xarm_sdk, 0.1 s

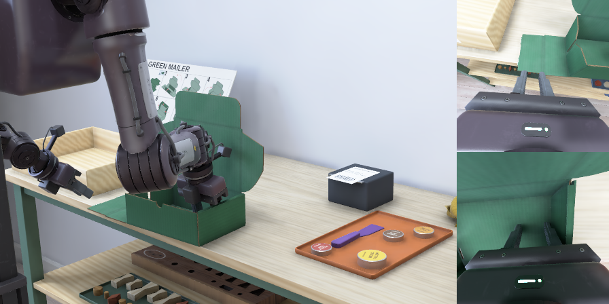R 416 -64 17, 23 1 -97, 6 -100 0, 46. L 276 227 68, 74 4 -67, 6 -100 0, 25. Base. Camera -669 -1228 631, 68 68 -27, 70 -71 -4
right.set_servo_cartesian([416.0, -64.2, 16.6, 180.0, -13.4, 3.7])
right.set_gripper_position(359)
left.set_servo_cartesian([275.5, 227.0, 67.9, 179.9, -48.0, 3.5])
left.set_gripper_position(194)
base.move(0.0, 0.0, 0.0)

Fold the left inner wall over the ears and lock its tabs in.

right.set_servo_cartesian([415.6, -65.5, 4.8, 179.8, -13.2, 3.6])
right.set_gripper_position(360)
left.set_servo_cartesian([276.9, 229.6, 51.6, 179.7, -49.5, 3.7])
left.set_gripper_position(171)
base.move(0.0, 0.1, 0.0)
